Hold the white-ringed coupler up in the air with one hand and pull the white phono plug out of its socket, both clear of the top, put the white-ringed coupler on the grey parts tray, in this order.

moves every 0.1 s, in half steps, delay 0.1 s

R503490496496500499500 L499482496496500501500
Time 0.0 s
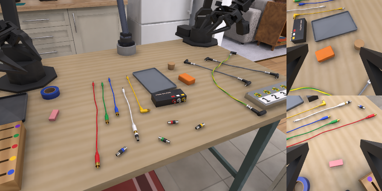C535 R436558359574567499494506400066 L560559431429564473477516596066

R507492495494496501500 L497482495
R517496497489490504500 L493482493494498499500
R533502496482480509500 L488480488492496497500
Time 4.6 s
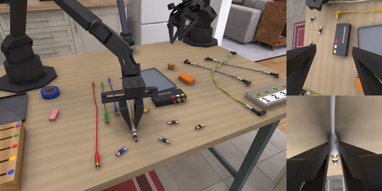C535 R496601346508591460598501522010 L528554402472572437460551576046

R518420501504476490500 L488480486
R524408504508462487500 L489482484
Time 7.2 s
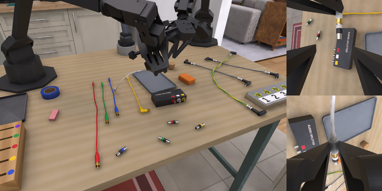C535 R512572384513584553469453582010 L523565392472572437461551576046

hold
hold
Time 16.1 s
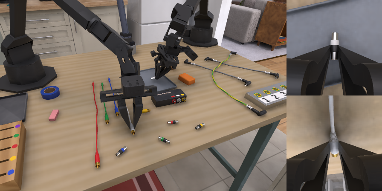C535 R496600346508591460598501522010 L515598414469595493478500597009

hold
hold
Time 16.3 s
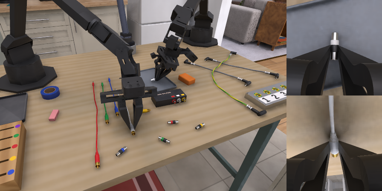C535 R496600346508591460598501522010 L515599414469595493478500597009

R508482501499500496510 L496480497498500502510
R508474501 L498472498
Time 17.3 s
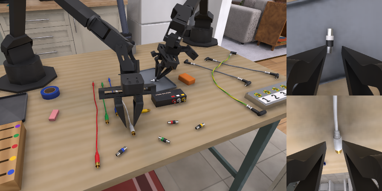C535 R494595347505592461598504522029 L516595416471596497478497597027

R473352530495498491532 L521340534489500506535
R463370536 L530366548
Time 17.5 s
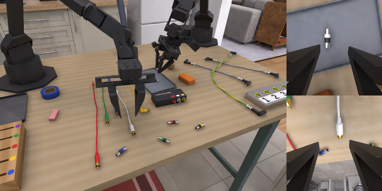C535 R493587347506592460598503522043 L516587417470595495478498598040

R462400534 L531394544
R469424525 L527418533
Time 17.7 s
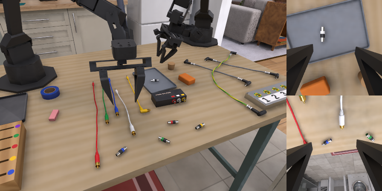C535 R490578350507591460598502522061 L518578421469595495479499598058

R481446515 L519438517
hold
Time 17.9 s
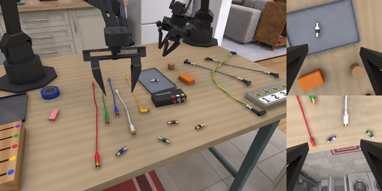C535 R487573352507591460598502522066 L520573424469595495479499598066

hold
hold
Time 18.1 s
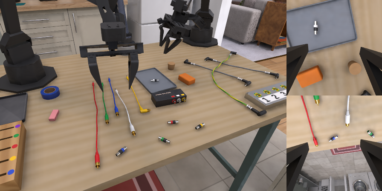C535 R486572353507592460598502522066 L520572425469595495479499598066

hold
hold
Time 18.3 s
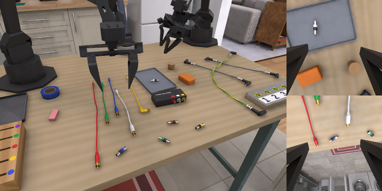C535 R486572353507592460598502522066 L520572425469595495479499598066

hold
hold
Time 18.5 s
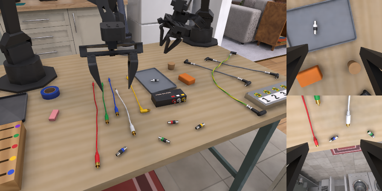C535 R486572353507592460598502522066 L520572425469595495479499598066

hold
hold
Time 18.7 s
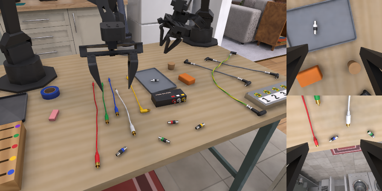C535 R486572353507592460598502522066 L520572425469595495479499598066

hold
hold
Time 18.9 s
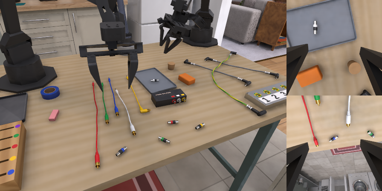C535 R486572353507592460598502522066 L520572425469595495479499598066

hold
hold
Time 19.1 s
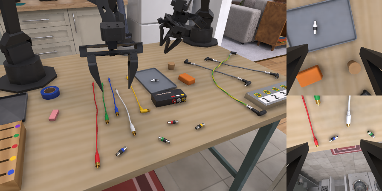C535 R486572353507592460598502522066 L520572425469595495479499598066

hold
hold
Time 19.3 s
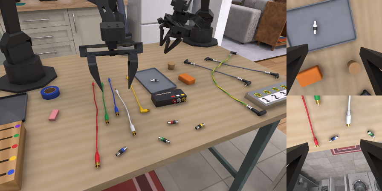C535 R486572353507592460598502522066 L520572425469595495479499598066

hold
hold
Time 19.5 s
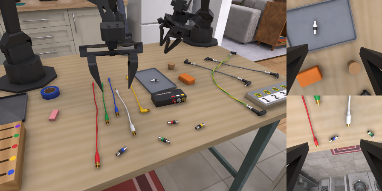C535 R486572353507592460598502522066 L520572425469595495479499598066

hold
hold
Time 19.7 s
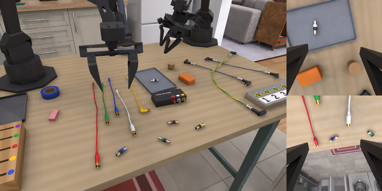C535 R486572353507592460598502522066 L520572425469595495479499598066

hold
hold
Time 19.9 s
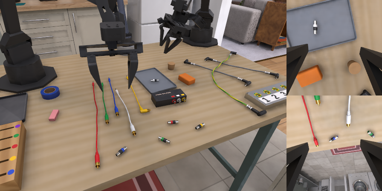C535 R486572353507592460598502522066 L521572425469595495479499598066

hold
hold
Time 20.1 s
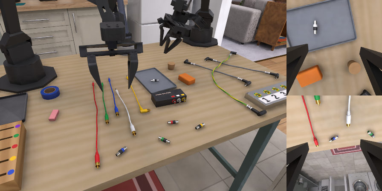C535 R486572353507592460598502522066 L521572425469595495479499598066

hold
hold
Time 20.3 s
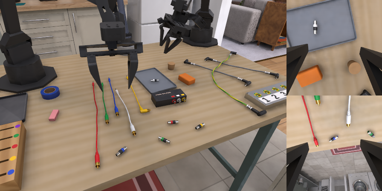C535 R486572353507592460598502522066 L521572425469595495479499598066

done
